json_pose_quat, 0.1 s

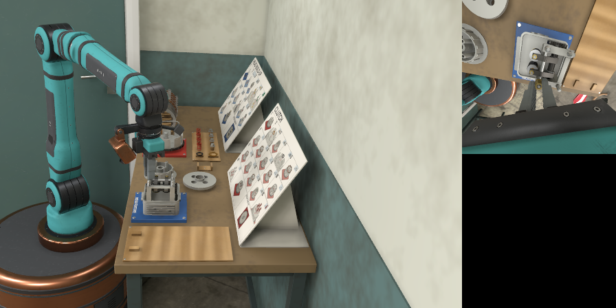R 346 -494 116, 0 0 -100, 30 -95 0, 13. Camera 265 -1710 776, 23 87 -44, 97 -22 7
{"arm": {"position": [0.346, -0.494, 0.116], "rotation": [0.001, 0.988, 0.153, -0.002], "gripper": 0.013}}

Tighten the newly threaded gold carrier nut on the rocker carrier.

{"arm": {"position": [0.346, -0.493, 0.116], "rotation": [0.000, 0.987, -0.160, -0.003], "gripper": 0.000}}
